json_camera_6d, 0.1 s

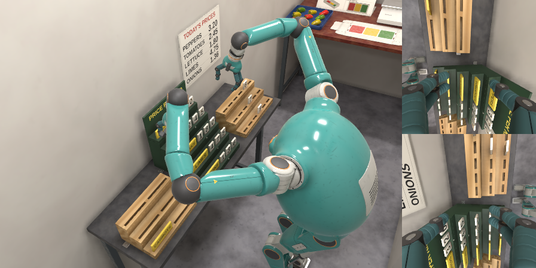R 116 -237 1537, -17 59 79, 82 53 -22, 73, tips 0 -46 146, 12 44 147, -12 44 147. L -116 23 1282, -17 59 79, -82 -53 22, 73, tips 0 46 146, 12 -44 147, -12 -44 147. Base. Camera 1191, -7 -73 -68
{"right": {"position": [0.116, -0.237, 1.537], "rotation": [0.548, -0.606, 0.577, 0.818, 0.531, -0.219], "gripper": 0.073, "thumb": [0.000, -0.046, 0.146], "index": [0.012, 0.044, 0.147], "middle": [-0.012, 0.044, 0.147]}, "left": {"position": [-0.116, 0.023, 1.282], "rotation": [-0.545, 0.615, -0.570, -0.822, -0.527, 0.216], "gripper": 0.073, "thumb": [0.000, 0.046, 0.146], "index": [0.012, -0.044, 0.147], "middle": [-0.012, -0.044, 0.147]}, "base": [0.000, 0.000, 0.000]}

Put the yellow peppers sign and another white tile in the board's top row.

{"right": {"position": [0.123, -0.237, 1.538], "rotation": [0.548, -0.608, 0.575, 0.820, 0.528, -0.223], "gripper": 0.079, "thumb": [0.000, -0.048, 0.146], "index": [0.012, 0.047, 0.147], "middle": [-0.012, 0.048, 0.147]}, "left": {"position": [-0.114, 0.028, 1.278], "rotation": [-0.545, 0.615, -0.570, -0.823, -0.524, 0.221], "gripper": 0.080, "thumb": [0.000, 0.050, 0.146], "index": [0.012, -0.048, 0.147], "middle": [-0.012, -0.048, 0.147]}, "base": [0.000, 0.000, 0.000]}
